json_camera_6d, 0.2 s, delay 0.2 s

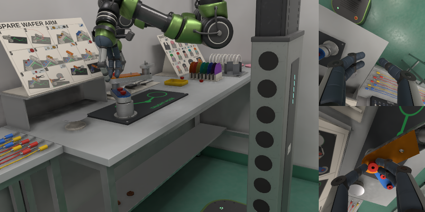R -200 -151 1317, 5 95 30, 100 -3 -9, 19, tips 0 -18 145, 12 17 147, -12 20 146. L -150 -96 915, 6 95 31, -22 31 -92, 31, tips 0 25 145, 12 -24 146, -12 -24 146. Base. Camera 403, -6 -95 -30
{"right": {"position": [-0.200, -0.151, 1.317], "rotation": [0.079, -0.304, 0.949, 0.995, -0.027, -0.092], "gripper": 0.019, "thumb": [0.000, -0.018, 0.145], "index": [0.012, 0.017, 0.147], "middle": [-0.012, 0.020, 0.146]}, "left": {"position": [-0.150, -0.096, 0.915], "rotation": [0.973, 0.014, -0.231, -0.224, 0.313, -0.923], "gripper": 0.031, "thumb": [0.000, 0.025, 0.145], "index": [0.012, -0.024, 0.146], "middle": [-0.012, -0.024, 0.146]}, "base": [0.000, 0.000, 0.000]}

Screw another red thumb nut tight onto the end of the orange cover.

{"right": {"position": [-0.199, -0.151, 1.317], "rotation": [0.353, -0.301, 0.886, 0.933, 0.048, -0.356], "gripper": 0.002, "thumb": [0.000, -0.010, 0.142], "index": [0.012, 0.010, 0.144], "middle": [-0.012, 0.013, 0.144]}, "left": {"position": [-0.150, -0.096, 0.915], "rotation": [0.973, 0.014, -0.232, -0.224, 0.313, -0.923], "gripper": 0.031, "thumb": [0.000, 0.025, 0.146], "index": [0.012, -0.024, 0.146], "middle": [-0.012, -0.025, 0.146]}, "base": [0.000, 0.000, 0.000]}
